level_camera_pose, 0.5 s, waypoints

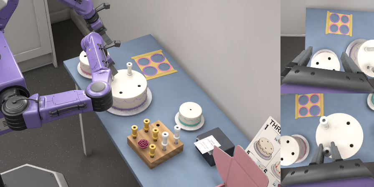R -118 1319 1540, 36 90 23, 52 1 -85, 25. L -158 1290 1765, 44 88 14, 31 0 -95, 94. Base. Camera 1474, 0 69 72, 100 -1 0
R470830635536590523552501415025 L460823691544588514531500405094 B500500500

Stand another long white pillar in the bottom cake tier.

R471836635536591523552501415000 L461823691
